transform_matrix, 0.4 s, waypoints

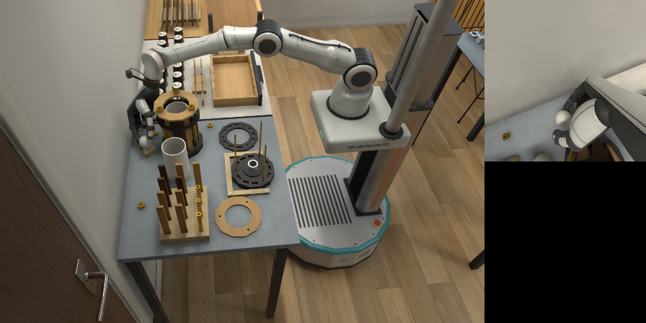R 871 50 902, -10 78 -61, 67 -40 -62, 36, tips 21 26 177, 21 107 178, 9 62 106, -14 57 94, -30 55 85. Base. Camera 606 1073 1950, -7 -63 -77, -99 11 0
matrix: 0.733 0.673 -0.099 0.871 0.475 -0.402 0.783 0.050 0.487 -0.621 -0.614 0.902; gripper: 0.036; thumb: 0.021 0.026 0.177; index: 0.021 0.107 0.178; middle: 0.009 0.062 0.106; ring: -0.014 0.057 0.094; little: -0.030 0.055 0.085
base: 0.000 0.000 0.000

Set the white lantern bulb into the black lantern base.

matrix: 0.734 0.673 -0.097 0.869 0.474 -0.404 0.782 0.052 0.487 -0.620 -0.615 0.887; index: 0.021 0.106 0.178; ring: -0.015 0.057 0.094; little: -0.030 0.055 0.084
